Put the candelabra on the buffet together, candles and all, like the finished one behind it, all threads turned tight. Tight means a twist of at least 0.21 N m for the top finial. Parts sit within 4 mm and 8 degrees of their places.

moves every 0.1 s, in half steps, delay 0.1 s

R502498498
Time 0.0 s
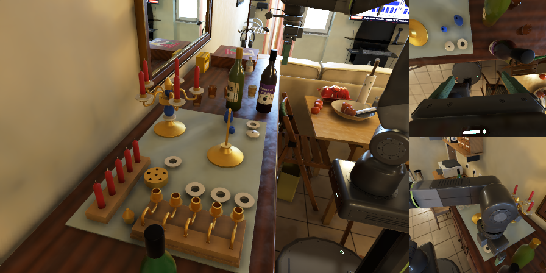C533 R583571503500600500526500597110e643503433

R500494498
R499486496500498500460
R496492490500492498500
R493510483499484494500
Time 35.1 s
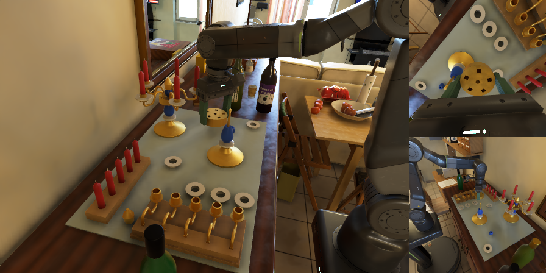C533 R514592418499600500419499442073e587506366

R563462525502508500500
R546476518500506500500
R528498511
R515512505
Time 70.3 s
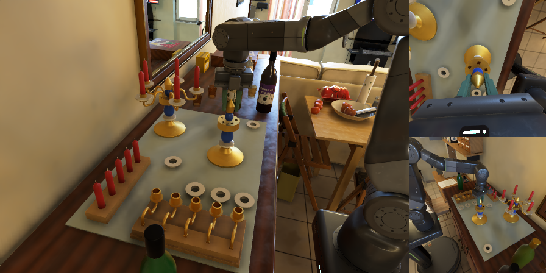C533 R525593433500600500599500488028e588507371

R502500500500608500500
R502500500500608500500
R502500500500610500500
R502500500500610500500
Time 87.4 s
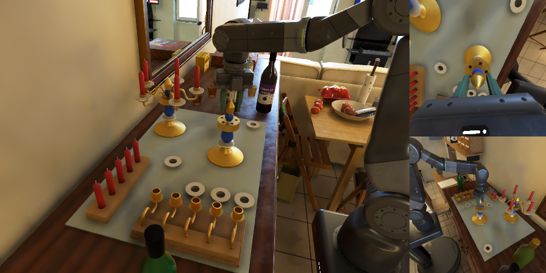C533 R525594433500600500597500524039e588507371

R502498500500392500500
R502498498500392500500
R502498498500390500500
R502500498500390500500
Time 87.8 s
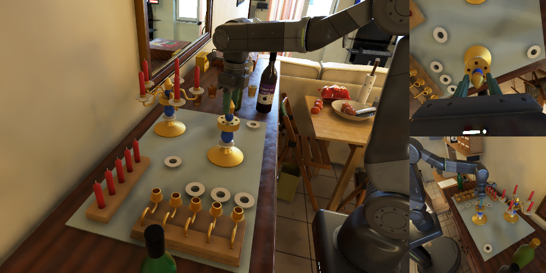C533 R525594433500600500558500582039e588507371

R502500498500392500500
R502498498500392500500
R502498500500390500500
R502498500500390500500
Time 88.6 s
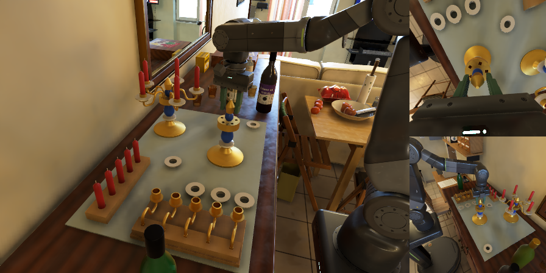C533 R525594433500600500409500541039e588507371

R502500498502404500500
R502500498500430500500
R502498500500468500500
hold
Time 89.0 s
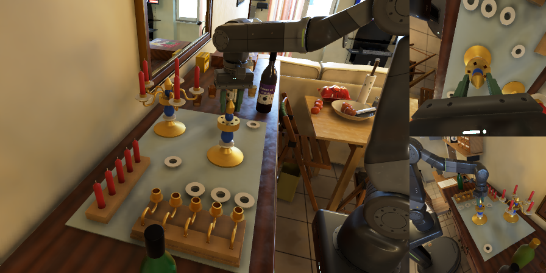C533 R525594433500600500402500482039e588507371

hold
R502500498500500500481
hold
hold
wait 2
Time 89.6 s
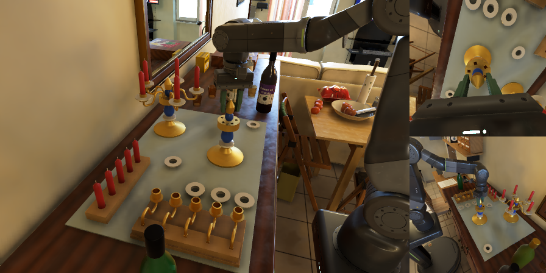C533 R525594433500600500402500481029e588507371

hold
R502498498500520500500
R502498498500556500500
R502498498500584502500
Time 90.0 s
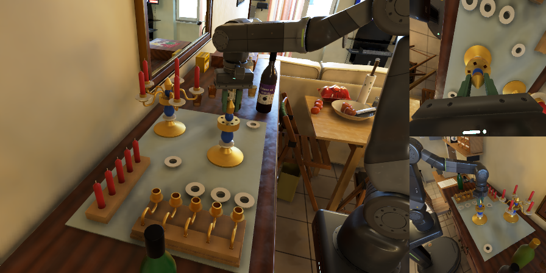C533 R525594433500600500400500493028e588507371

R502498498500600502500
R502498498500606502500
R502498498500608502500
R502498498500610502500
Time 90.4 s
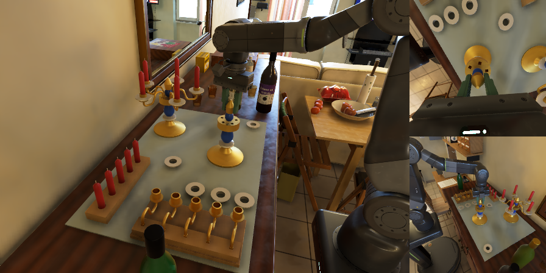C533 R525594433500600500422500563028e588507371

R502498498500610500500
R502498498500610500500
R502498500500610500500
R502498500500610500500
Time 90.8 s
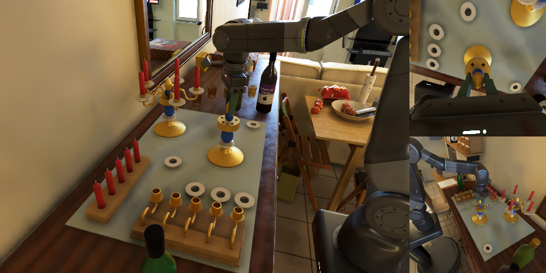C533 R525594433500600500494500600028e588507371

R502498500500608500500
R502498498500608500500
R502498498500610500500
R502498500500610500500
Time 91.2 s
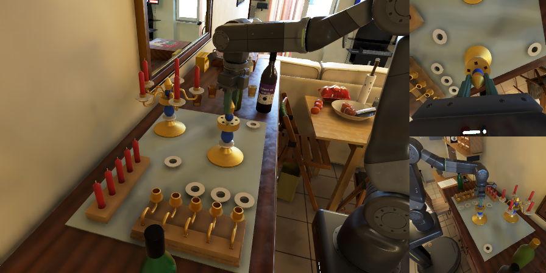C533 R525594433500600500569500572028e588507371

R502498500500610500500
R502498500500610500500
R502498500500610500500
R502498500500608500500
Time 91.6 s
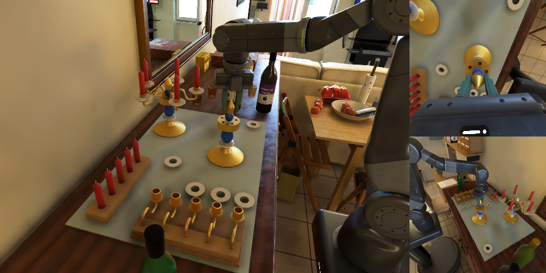C533 R525594433500600500600500498028e588507371

R502498500500608500500
R502498498500610500500
R502498498500610500500
R502498500500610500500
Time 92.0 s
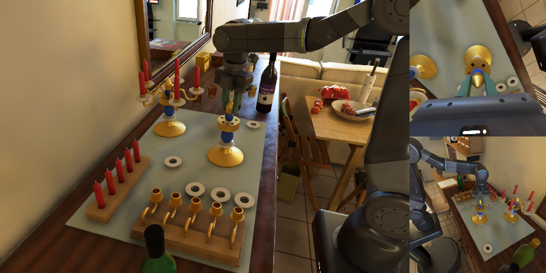C533 R525594433500600500567500426028e588507371

R502498500500610500500
R502498498500606500500
R500498498500598500500
R500498498500574500500
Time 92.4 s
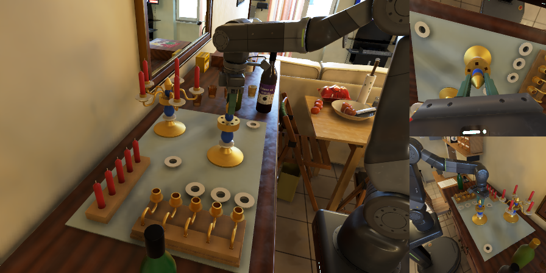C533 R525594433500600500495500400029e588507371

R502498500500536500500
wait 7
R502498498500502500513
hold
hold
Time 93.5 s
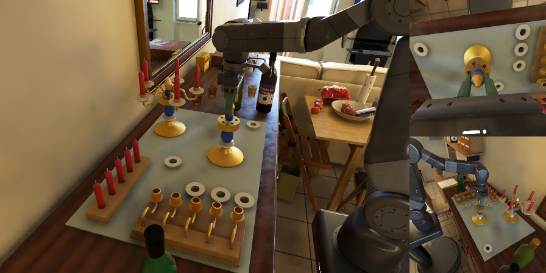C533 R525594433500600499471500404028e588507371

hold
hold
hold
R502492500
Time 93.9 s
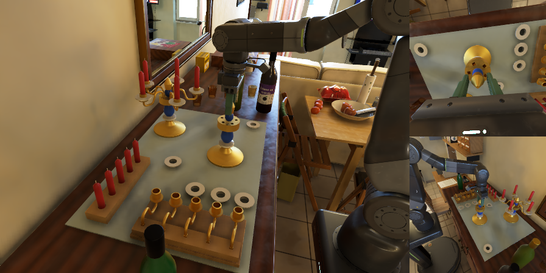C533 R525594433500600499471500404041e587507371

R502478498
R501456494500498500500
R498434488500494500500
R492432479500490500483
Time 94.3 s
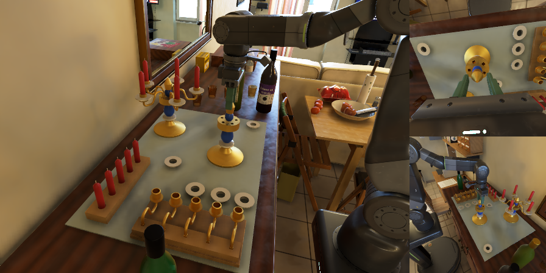C533 R524587432500600499472500404041e589506371

R484446464500482502500
R474470446500472502500
R467498429500462500500
R459526414500454500500
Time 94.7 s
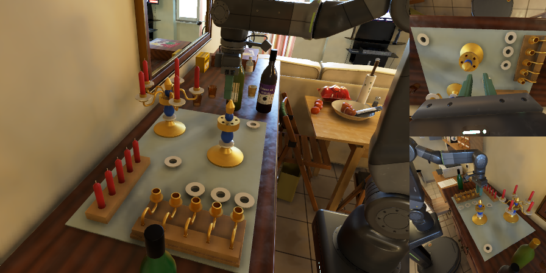C533 R520578424499600500488500401024e591505367

R453546405500448502500
R450556399498446502500
R450558399498446502500
R450560399498446502500
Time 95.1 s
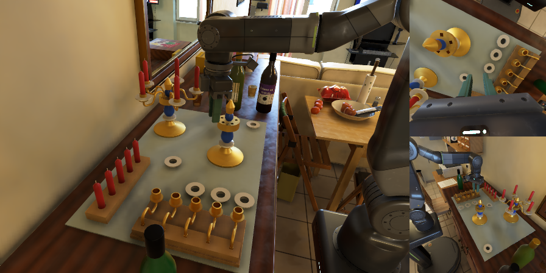C533 R509588403499600499527500404024e589505362

R452560399498444502500
R452558399498444502500
R452558401498446502500
R450558401498446502500
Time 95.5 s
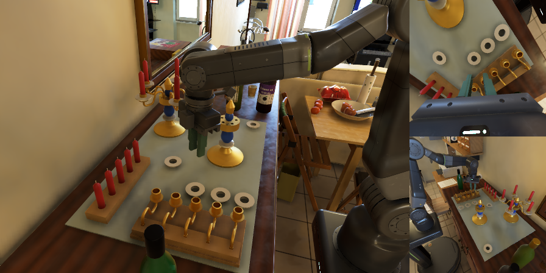C533 R499600384499600499560500420024e582507357

R450558401496446503500
R453556405496448503500
R458550412498452502500
R467540429498462500500
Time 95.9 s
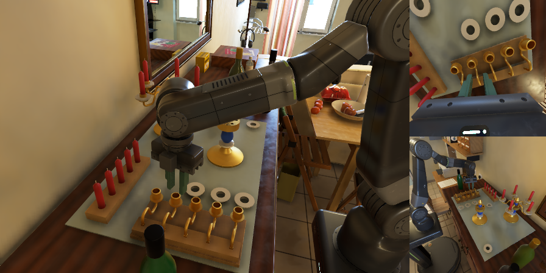C533 R487614360499600497589500455024e570511351

R475528450498472500500
R487518470498482502500
R495508485498490502500
R499502492
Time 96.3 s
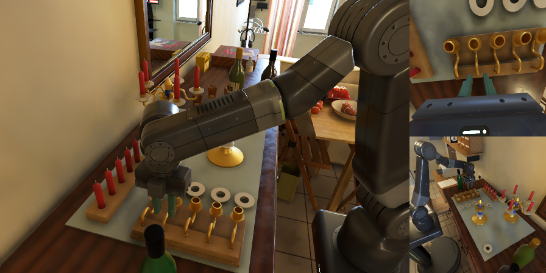C533 R481620350499600496596500473024e563515346

hold
hold
hold
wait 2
R503498504
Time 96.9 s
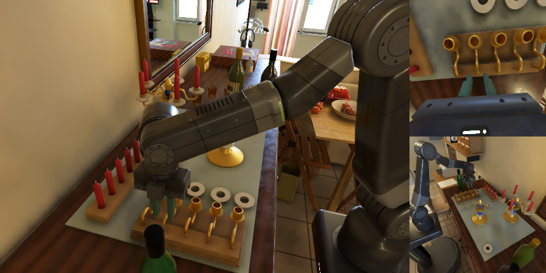C533 R481620349499600495596500473024e562516346

R503498506
hold
hold
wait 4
R502506500
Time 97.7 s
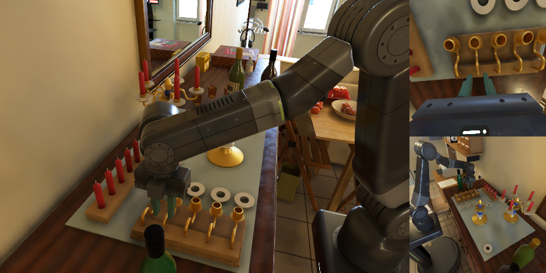C533 R481620350499600495596500473024e562516346

R504516499
R504528499
R504536501
R502532502
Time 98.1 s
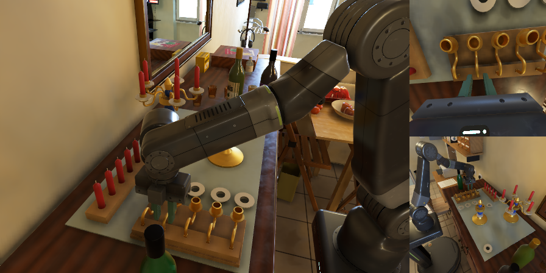C533 R481625350499600495596500473024e561517346

R502522502
R502512500
R502506500
hold
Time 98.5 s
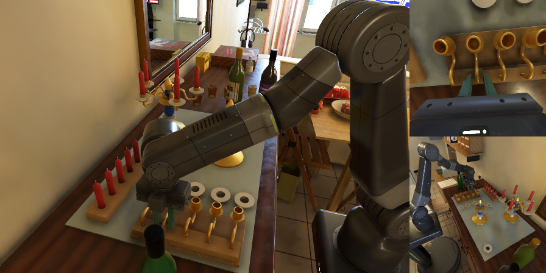C533 R481630350499600495596500473024e558518345

R504500501
R504498501500500500476
R502498502
hold
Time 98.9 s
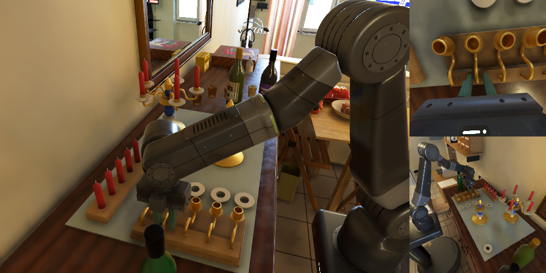C533 R481630350499600495596500473024e558518345

hold
hold
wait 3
R502486500
R502470502
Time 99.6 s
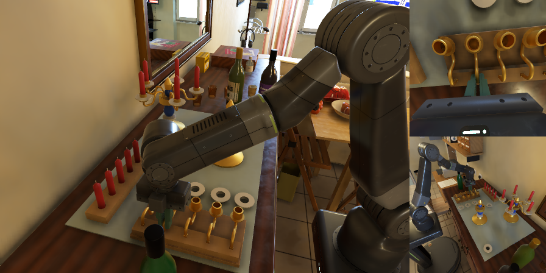C533 R481630350499600495596500473007e558518345

R505454503
R508444509500504500500
R517444526500510500500
R528450546502518500500
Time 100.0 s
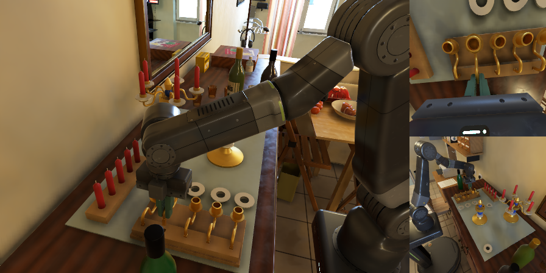C533 R482621350499600495596500472007e563516346

R540446566502528500500
R549440581502534500500
R554436588502536498500
R556436588502538498500
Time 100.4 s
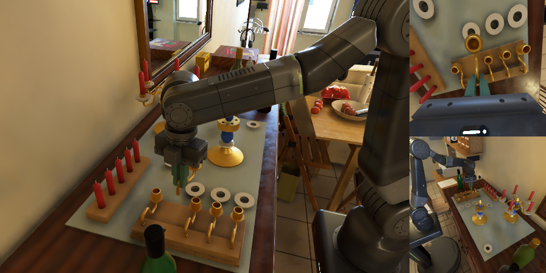C533 R491608366498600497587500451007e573510351

R554434588502538500500
R556434590502538500500
R556434590502538498500
R554434588502538498500
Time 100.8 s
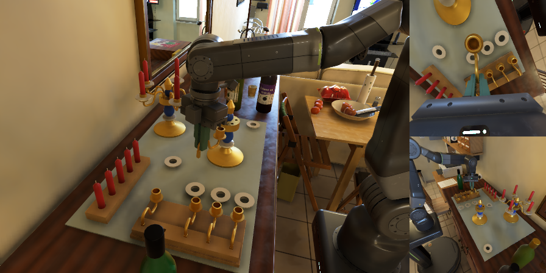C533 R503594385498600498570500428007e586506357

R554434588502538498500
R554434588502538498500
R554434588502538498500
R554436588502538498500
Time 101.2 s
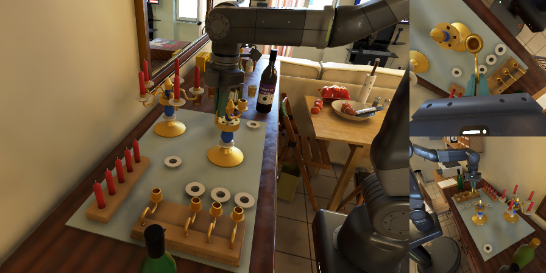C533 R513581402498600498549499413007e594504360

R554438588502538498500
R553446584502536498500
R546468575502532498500
R537492562502526498500
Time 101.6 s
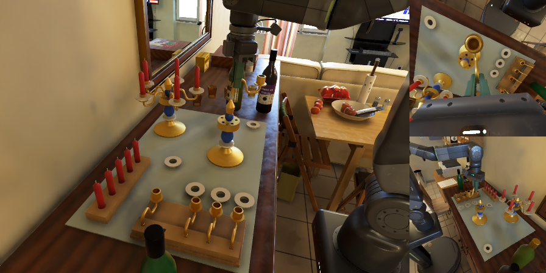C533 R527567423499600499520499402007e597503363

R528524546502520498500
R522548533502516500500
R513568518500510500500
R507578507500504500500
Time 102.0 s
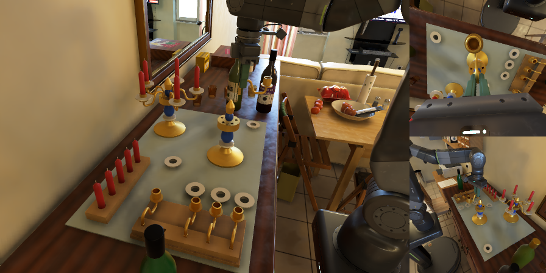C533 R532574433500600500505500400007e596504366

R502566502
R502546500
R502526498
R502512498
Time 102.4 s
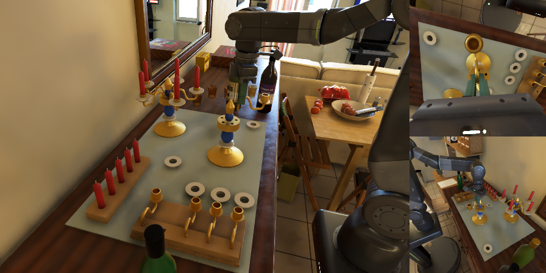C533 R533586434500600499504499400007e594505368

hold
R502500498
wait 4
R499498496
hold
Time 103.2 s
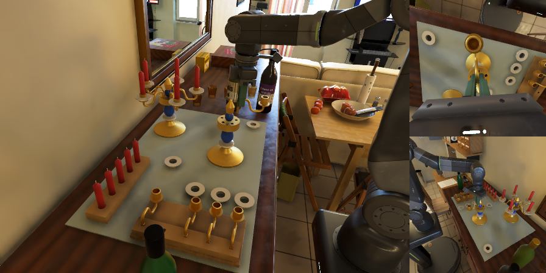C533 R533588434500600500504500400007e594505369

R501498496
hold
hold
hold
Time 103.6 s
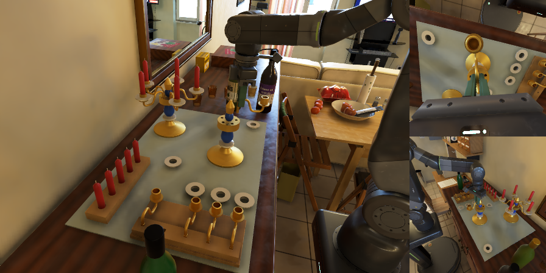C533 R533588433500600500504500400007e594505368

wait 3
R502500500
R502504500
R502508498
R500508498
R500508498
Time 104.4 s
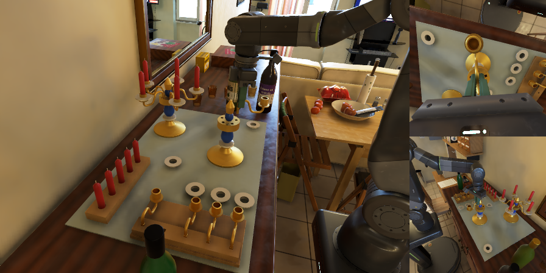C533 R533590433500600500504500400007e594505369

R502510500
R502510500
R502508498
R502508498
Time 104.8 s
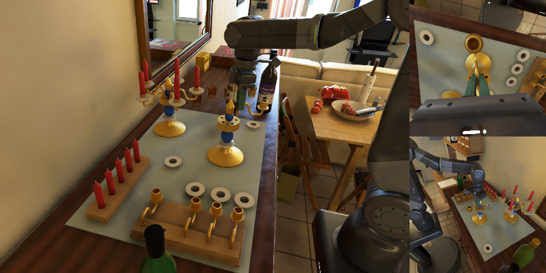C533 R533592433500600500504500400007e593505369

R502508498
R502508500
R502508498
R502510498
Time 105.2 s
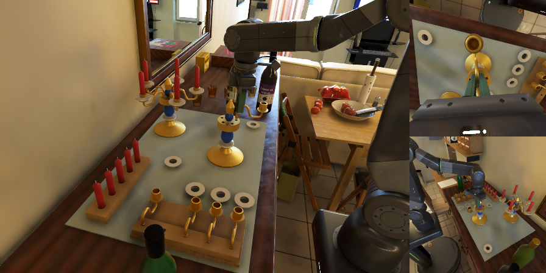C533 R533594433500600500504500400007e593505370

R502510498
R502508500
R502508500
R502508498
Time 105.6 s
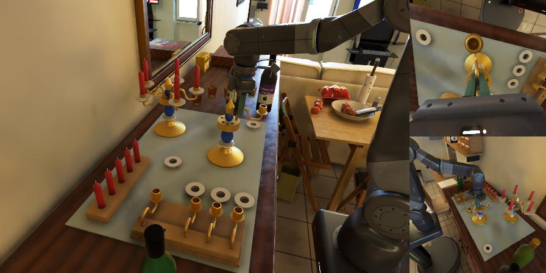C533 R533596433500600500504500400007e592505370

R500508498
R500508498
R502510498
R502508498
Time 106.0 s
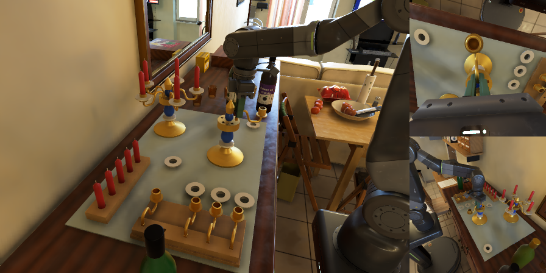C533 R532598433500600500504500400007e591506371

R502506498
R502504498
hold
hold
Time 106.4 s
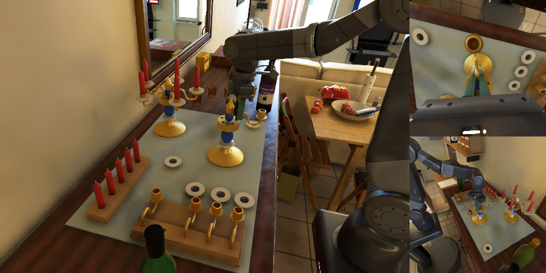C533 R532600433500600500504500400007e591506371

R502500500500500500510
hold
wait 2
R502496498
R502486498
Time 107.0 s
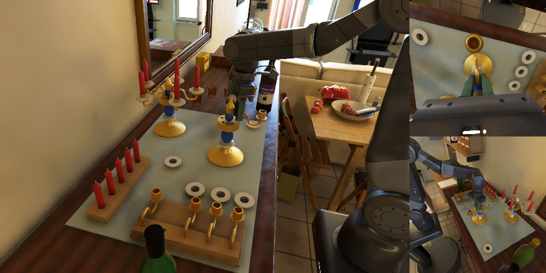C533 R533600433500600499504499400017e591506371

R501472496500500500507
R506452489
R513436480
R526432461
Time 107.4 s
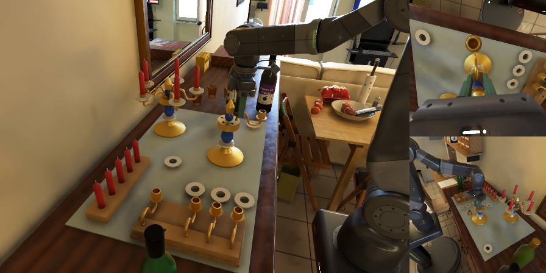C533 R533595433500600499504499400024e593505369

R536440441
R541454424500496500500
R538468414500492500500
R525488410500484500500
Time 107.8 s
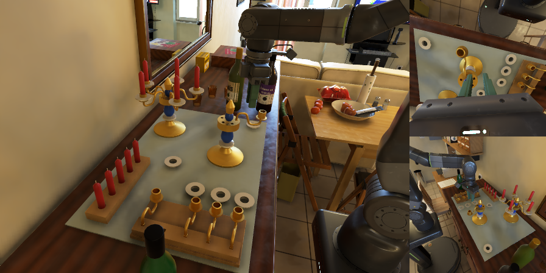C533 R539582421500600500506500400024e605502359

R506510410498474500500
R488532409498464500500
R475548405498456500500
R469556402498454502500
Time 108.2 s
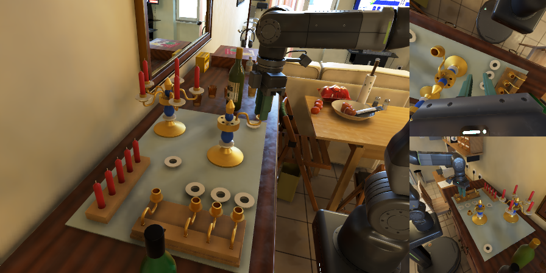C533 R541583401500600500524500403024e616501352

R468558400498452502500
R468558400498450502500
R468558400498450502500
R468558400498452502500
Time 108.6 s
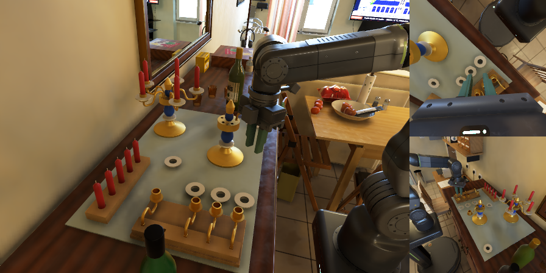C533 R535596380499600499557500418024e616501353

R468558400496452503500
R466558400496452501500
R467556402496452501500
R470552412496456503500
